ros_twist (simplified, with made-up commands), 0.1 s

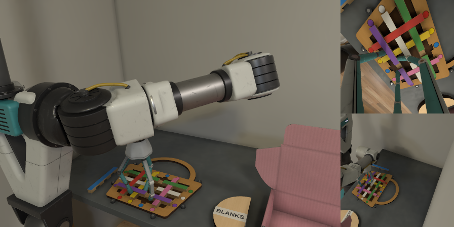R 283 -121 22, 2 0 -100, 46 -89 1, 50, tips 0 -44 199, 5 3 199, -37 24 199. Camera -295 -553 583, 82 44 -37, 46 -89 -5

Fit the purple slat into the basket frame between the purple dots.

twist: {linear: {x: -0.002, y: 0.007, z: -0.009}, angular: {x: 0.00, y: 0.00, z: 0.00}}
gripper: {position: 0.035}
thumb: {thumb_x: 0.000, thumb_y: 0.000, thumb_z: 0.000}
index: {index_x: 0.000, index_y: 0.000, index_z: 0.000}
middle: {middle_x: 0.000, middle_y: 0.000, middle_z: 0.000}
